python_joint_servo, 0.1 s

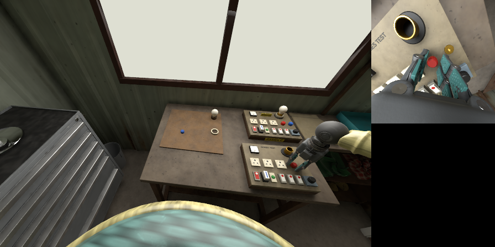R joints 132 79 33 122 88 73 88, 556 -461 76, 0 0 -100, -74 -67 0, 31. Torso joints 641. Base. Camera 130 12 692, 70 12 -71, 17 -99 0
arm.servo_j([2.305, 1.373, 0.580, 2.136, 1.540, 1.274, 1.534])
arm.gripper.move(0.031)
torso.move(0.641)
base.move(0.000, 0.000, 0.000)

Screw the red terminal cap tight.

arm.servo_j([2.313, 1.370, 0.572, 2.137, 1.538, 1.272, 1.100])
